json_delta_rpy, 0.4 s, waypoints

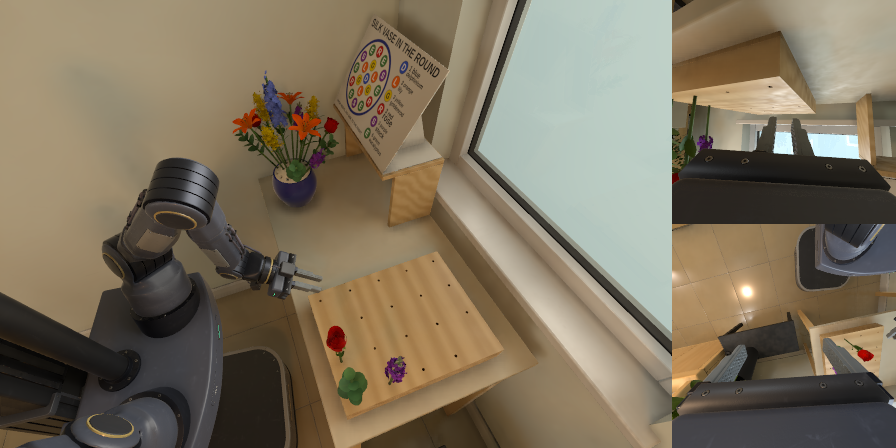R 283 -377 409, 0 0 -100, 0 100 0, 110. L 447 117 59, 85 -21 -48, 27 96 6, 21. Base. Camera 458 -298 806, 8 63 -77, 98 -20 -6

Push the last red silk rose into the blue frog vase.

{"right": {"position": {"x": -0.3, "y": -0.7, "z": -0.3}}, "left": {"position": {"x": -6.0, "y": -160.4, "z": -11.3}, "rotation": {"roll": -3.0, "pitch": 1.9, "yaw": -16.9}}}
